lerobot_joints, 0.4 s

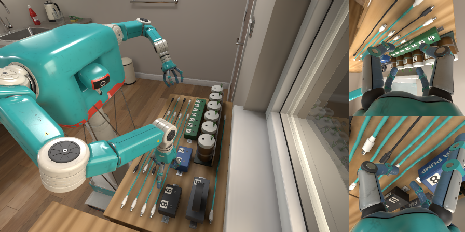R joints 69 40 -83 90 78 -73 64, 459 -164 41, -1 0 -100, 100 2 -1, 34, tips 0 -29 112, 96 0 108, 0 18 112, -96 0 108. L joints 4 85 -20 138 63 -47 -30, 360 306 157, 47 -37 -80, 5 92 -39, 69, tips 0 42 123, 40 0 123, 0 -40 123, -40 0 123. Torso joints 472. Base. Camera 628 -539 672, -24 72 -66, 96 29 -4
{"right_j1.pos": 68.9, "right_j2.pos": 40.3, "right_j3.pos": -82.7, "right_j4.pos": 90.1, "right_j5.pos": 77.8, "right_j6.pos": -72.9, "right_j7.pos": 63.9, "right_grip.pos": 27, "right_thumb_x.pos": 0.0, "right_thumb_y.pos": -28.9, "right_thumb_z.pos": 112.3, "right_index_x.pos": 96.4, "right_index_y.pos": 0.0, "right_index_z.pos": 108.4, "right_middle_x.pos": 0.0, "right_middle_y.pos": 18.4, "right_middle_z.pos": 111.6, "right_ring_x.pos": -96.4, "right_ring_y.pos": 0.0, "right_ring_z.pos": 108.4, "left_j1.pos": 4.2, "left_j2.pos": 84.7, "left_j3.pos": -20.1, "left_j4.pos": 138.5, "left_j5.pos": 62.5, "left_j6.pos": -47.5, "left_j7.pos": -30.2, "left_grip.pos": 55, "left_thumb_x.pos": 0.0, "left_thumb_y.pos": 41.9, "left_thumb_z.pos": 123.0, "left_index_x.pos": 40.5, "left_index_y.pos": 0.0, "left_index_z.pos": 122.9, "left_middle_x.pos": 0.0, "left_middle_y.pos": -40.5, "left_middle_z.pos": 122.9, "left_ring_x.pos": -40.5, "left_ring_y.pos": 0.0, "left_ring_z.pos": 122.9, "t1.pos": 472.4, "forward.pos": 0.0, "left.pos": 0.0, "turn_left.pos": 0.0}

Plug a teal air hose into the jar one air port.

{"right_j1.pos": 68.9, "right_j2.pos": 40.4, "right_j3.pos": -82.7, "right_j4.pos": 90.3, "right_j5.pos": 77.9, "right_j6.pos": -72.9, "right_j7.pos": 64.0, "right_grip.pos": 17, "right_thumb_x.pos": 0.0, "right_thumb_y.pos": -19.0, "right_thumb_z.pos": 111.3, "right_index_x.pos": 96.5, "right_index_y.pos": 0.0, "right_index_z.pos": 108.6, "right_middle_x.pos": 0.0, "right_middle_y.pos": 14.9, "right_middle_z.pos": 111.5, "right_ring_x.pos": -96.5, "right_ring_y.pos": 0.0, "right_ring_z.pos": 108.6, "left_j1.pos": 4.2, "left_j2.pos": 84.7, "left_j3.pos": -20.1, "left_j4.pos": 138.5, "left_j5.pos": 62.5, "left_j6.pos": -47.5, "left_j7.pos": -30.2, "left_grip.pos": 57, "left_thumb_x.pos": 0.0, "left_thumb_y.pos": 42.8, "left_thumb_z.pos": 123.0, "left_index_x.pos": 42.7, "left_index_y.pos": 0.0, "left_index_z.pos": 123.0, "left_middle_x.pos": 0.0, "left_middle_y.pos": -42.7, "left_middle_z.pos": 123.0, "left_ring_x.pos": -42.7, "left_ring_y.pos": 0.0, "left_ring_z.pos": 123.0, "t1.pos": 472.4, "forward.pos": 0.1, "left.pos": 0.0, "turn_left.pos": 0.0}
